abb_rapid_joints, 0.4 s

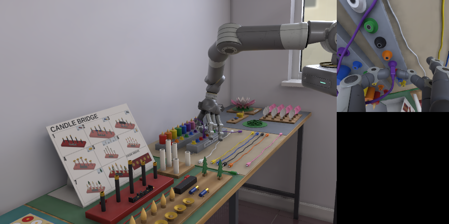R joints 17 86 -58 85 -60 -84 -16, 470 -441 61, 25 16 -96, -43 90 4, 13, tips 0 -19 157, 30 96 176, 0 17 159, -30 95 176. Torso joints 917. Base. Camera 798 1182 570, -9 -97 -23, -99 10 -4
MoveAbsJ [17.4,86.2,-57.7,85.5,-59.9,-83.9,-16.1], vmax, fine, tool0;
g_MoveTo 13.0;
Set_thumb [0.0,-19.4,156.8];
Set_index [30.3,95.6,175.8];
Set_middle [0.0,16.9,159.1];
Set_ring [-30.3,95.5,176.0];
Set_torso [916.8];
Set_base [0.0,0.0,0.0];

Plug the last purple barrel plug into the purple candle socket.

MoveAbsJ [16.6,84.7,-59.4,87.0,-59.9,-86.0,-15.3], vmax, fine, tool0;
g_MoveTo 17.3;
Set_thumb [0.0,-21.5,157.6];
Set_index [30.3,117.0,163.1];
Set_middle [0.0,19.4,160.2];
Set_ring [-30.3,119.9,161.3];
